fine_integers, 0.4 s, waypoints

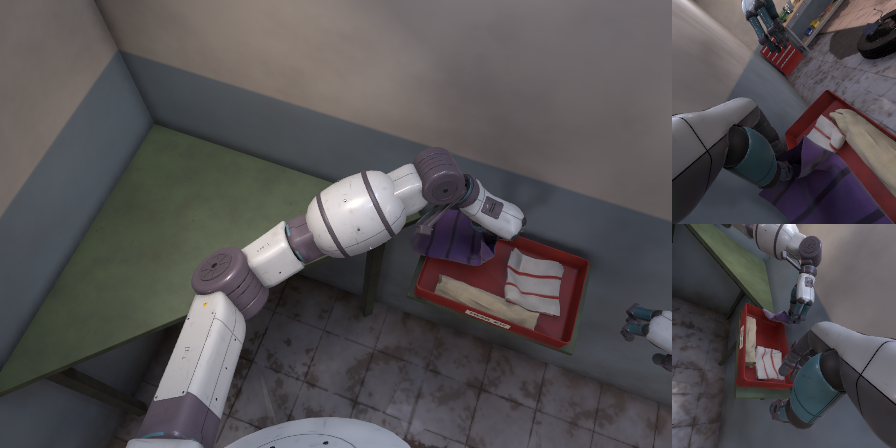R 381 -602 244, 15 -7 -99, 77 64 8, 40, tips 21 28 153, 30 88 155, 6 89 154. L 643 -385 169, 19 -29 -94, 43 89 -18, 0, tips 21 -46 154, 25 -65 155, 6 -61 154. Base. Camera 136 -39 1286, 43 0 -90, -1 -100 0
38051,-60200,24368,12687,26899,68,4026,2139,2769,15287,2953,8800,15472,573,8870,15436,64326,-38546,16935,6022,28077,-3552,0,2129,-4627,15383,2506,-6528,15507,573,-6056,15422,0,0,0

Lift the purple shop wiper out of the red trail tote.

38128,-60162,24341,12686,26900,75,4032,2151,2775,15289,2952,8825,15488,578,8828,15449,64013,-39331,16292,6023,28031,-3652,0,2472,-7629,14170,2904,-4402,14602,657,-5331,14973,3,3,4
